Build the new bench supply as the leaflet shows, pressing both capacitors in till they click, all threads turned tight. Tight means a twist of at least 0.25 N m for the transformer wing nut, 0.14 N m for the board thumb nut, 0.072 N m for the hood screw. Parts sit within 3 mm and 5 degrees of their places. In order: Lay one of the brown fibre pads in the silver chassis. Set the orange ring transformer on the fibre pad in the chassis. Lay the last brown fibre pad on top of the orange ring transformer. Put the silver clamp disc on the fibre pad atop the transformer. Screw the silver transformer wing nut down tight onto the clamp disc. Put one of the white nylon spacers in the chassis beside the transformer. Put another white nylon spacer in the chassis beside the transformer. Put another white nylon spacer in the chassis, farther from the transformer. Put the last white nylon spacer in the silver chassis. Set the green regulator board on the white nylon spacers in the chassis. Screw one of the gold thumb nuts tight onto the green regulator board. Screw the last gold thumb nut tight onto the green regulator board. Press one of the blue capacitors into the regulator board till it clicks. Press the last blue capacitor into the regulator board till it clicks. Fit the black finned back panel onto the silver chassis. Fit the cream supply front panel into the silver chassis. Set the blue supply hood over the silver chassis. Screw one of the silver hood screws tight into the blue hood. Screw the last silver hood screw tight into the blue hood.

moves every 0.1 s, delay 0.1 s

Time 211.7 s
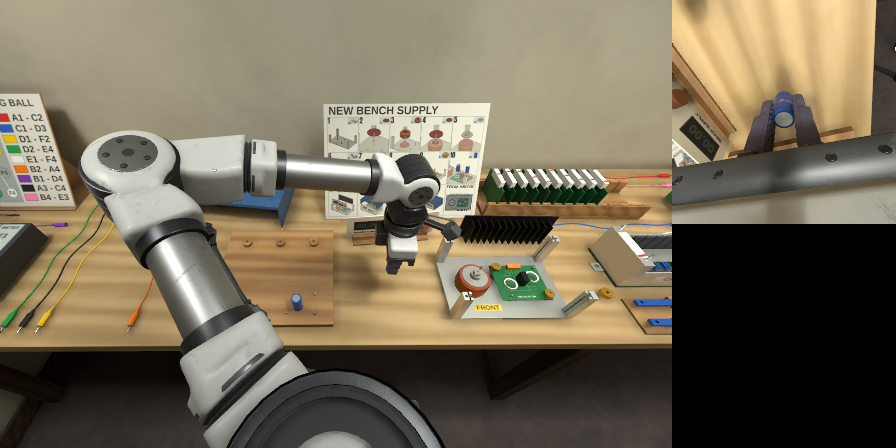C548 R536630337499600501495501400021e449553316 E500548

R555489498500492500500
R556490498500491499500
R556492498500491499500
R556494498500491500500e552502518
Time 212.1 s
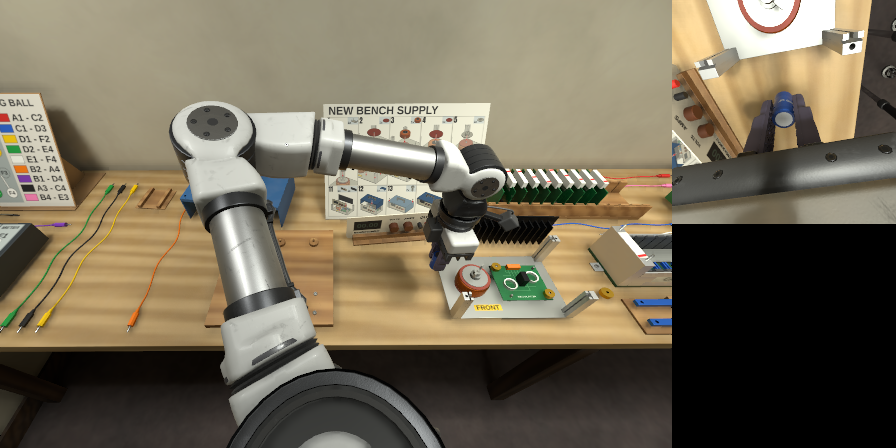C548 R558626336499600500508500400021e470551327 E500548

R556496498500491500500
R556500498501491500500
R555504498501491499500
R553513498501491499500
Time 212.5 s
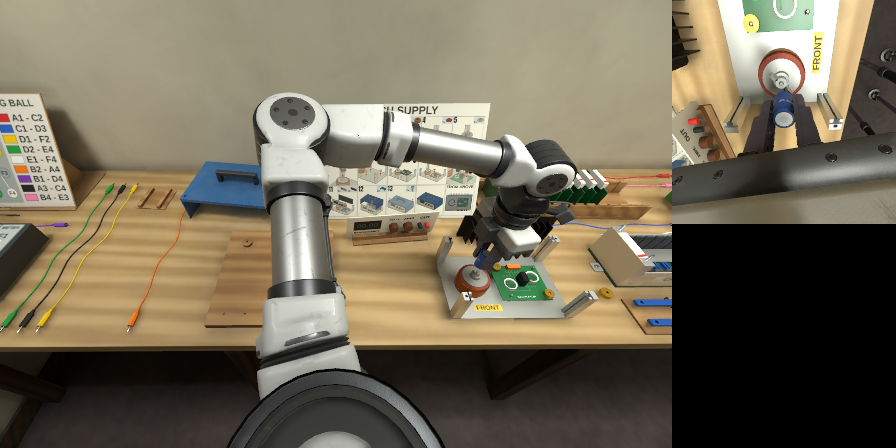C548 R584625335499600501522501402021e497552334 E500548

R548521498500491499500
R534528498500492500500
R519530500500492500500
R507524500
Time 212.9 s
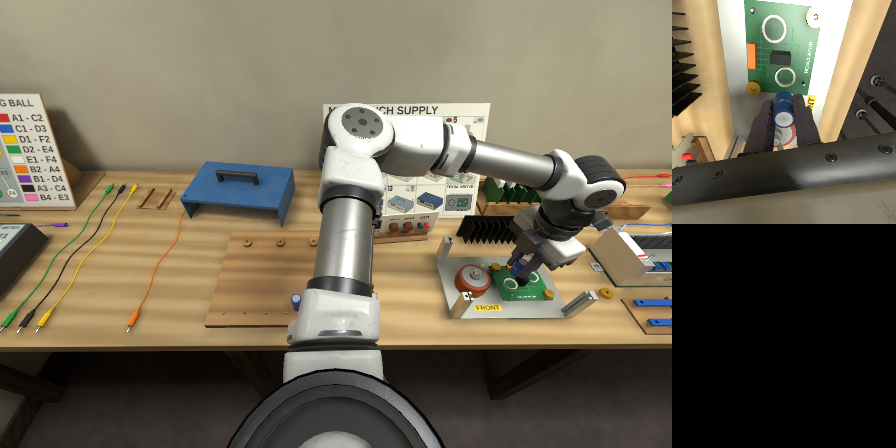C548 R600632334499600501532501405021e511556335 E500548

R502514500500498499500
hold
hold
hold
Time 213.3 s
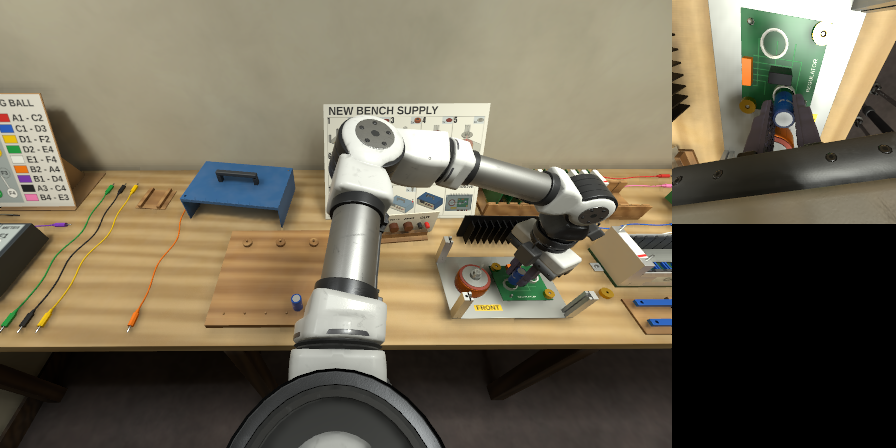C548 R602639334500600501536501407021e513560336 E500548

hold
R500500500
R500503500
R500505500
R500506500
R500505500
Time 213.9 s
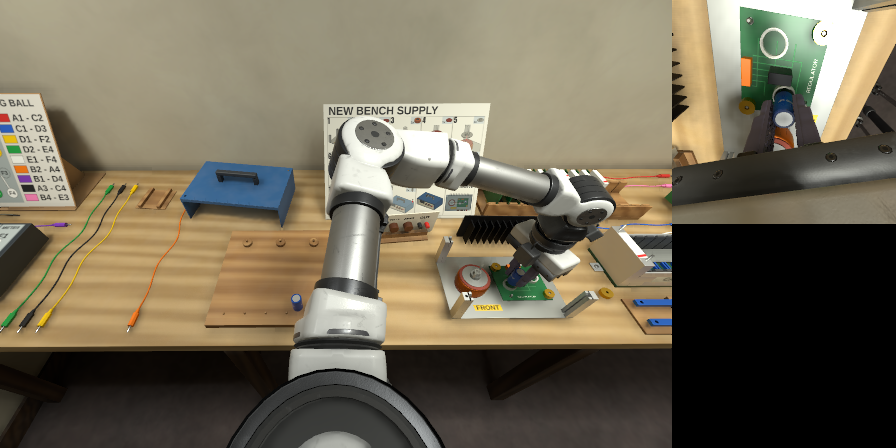C548 R602639334500600501536501407021e513560336 E500548

R500506500
R500506500
R500506500
R500507501
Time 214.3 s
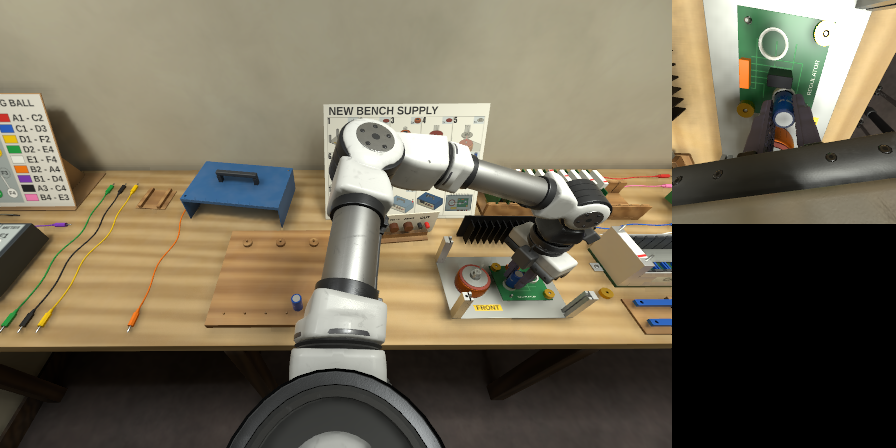C548 R602641334500600501536501407021e513561336 E500548

R500509501
R500510501
R500512501
R500513501
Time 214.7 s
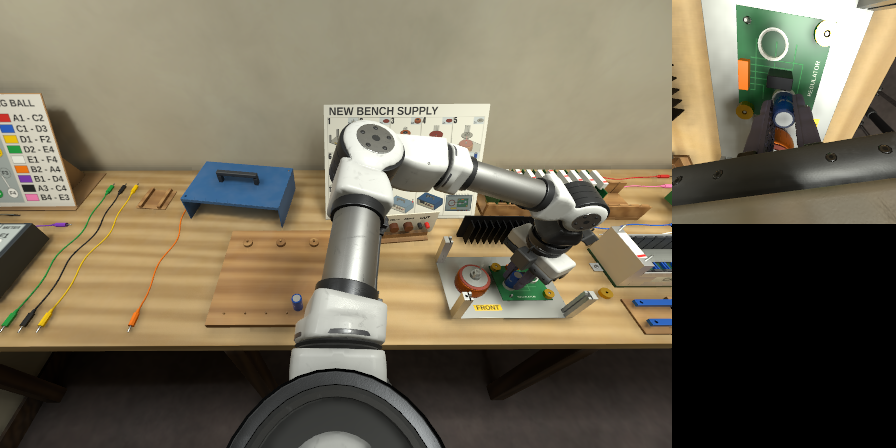C548 R602642334500600501536501407021e514562336 E500548

hold
hold
R500506501
R500502501
R500500501
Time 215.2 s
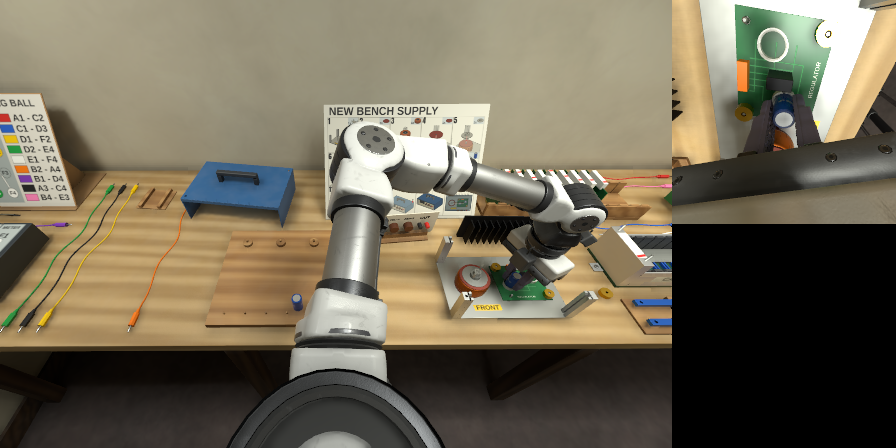C548 R602643334500600501536501407021e514562336 E500548

R500499501
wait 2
R500499500501499500510
R500500500
R500500501500500500500
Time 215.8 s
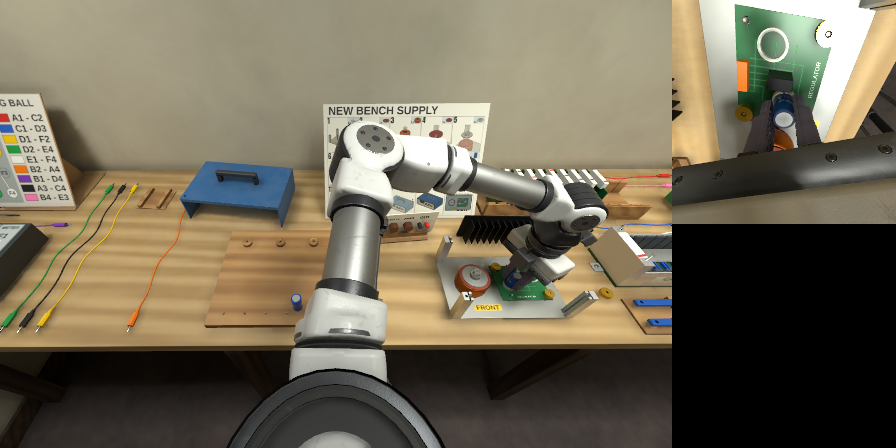C548 R602643334500600501537501407021e513562336 E500548

hold
R500500500
hold
hold
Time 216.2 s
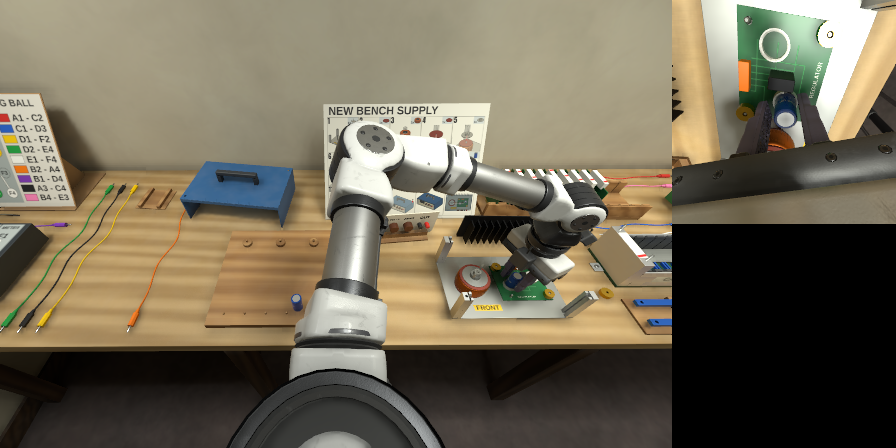C548 R602643334500600501537501407031e513562336 E500548

hold
hold
R500494500
R500488500
R500480500
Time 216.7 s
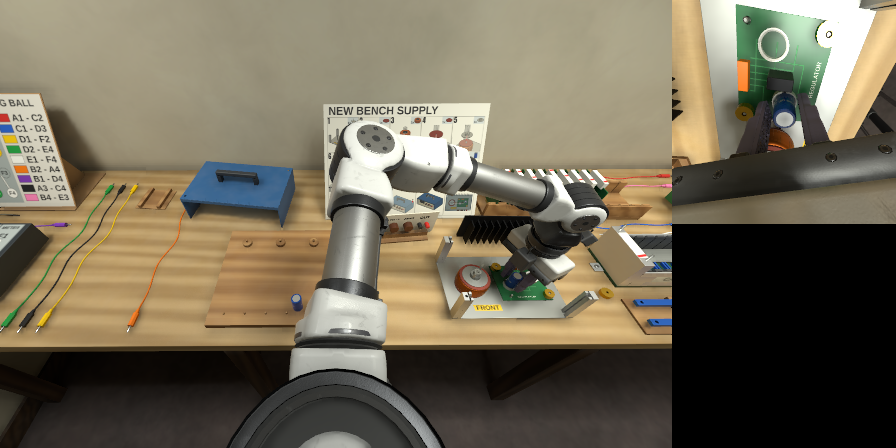C548 R602642334500600501537501407031e513562336 E500548

R497474500500499500500
R486467499500494500500
R471466497500489500500
R457472495500486500500
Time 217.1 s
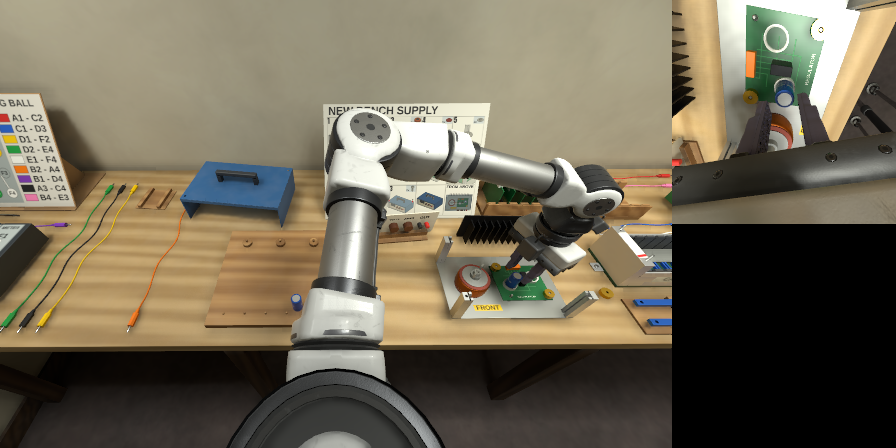C548 R600632334500600501539501408031e510556335 E500548

R448482495500485500500
R443490495500485501500e445488491
R442494494499486501500e442502491
R442497493499486500500e441507488
